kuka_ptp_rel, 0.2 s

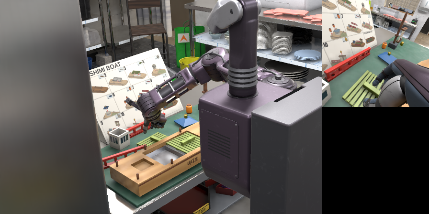R joints 92 24 -121 82 53 -77 157, 622 -168 919, 41 10 -91, 23 -97 -1, 16, tips 13 20 105, 13 60 105, 6 37 62, -9 33 55, -18 33 50. Torso joints 693. Base. Camera -531 721 1673, 70 -58 -42, -66 -75 -7

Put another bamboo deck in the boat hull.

PTP_REL {A1 -1.19, A2 -0.44, A3 -1.19, A4 -4.94, A5 1.99, A6 0.98, A7 0.59}
GRIP(16.4)
SET_ring({ring_x 1.2, ring_y -0.1, ring_z -0.1})
SET_base({forward 0.0, left 0.3, turn_left 0.00})
